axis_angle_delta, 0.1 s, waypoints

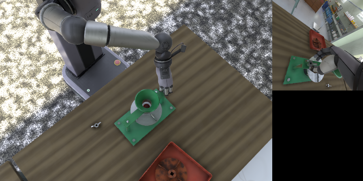R 592 -60 186, 0 0 -100, 77 -64 0, 27, tips 13 19 105, 20 59 105, 5 59 106, -8 34 55. Base. Camera 771 -437 1139, -25 28 -93, 74 67 0

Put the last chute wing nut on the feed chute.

position: -0.6 -1.2 4.9; rotation: -0.11 0.01 0.99 0.6; gripper: 2.9; thumb: 0.0 0.0 0.0; index: 0.0 0.1 0.0; middle: 0.0 0.2 0.0; ring: 0.0 0.0 0.0
base: 0.0 0.0 0.1
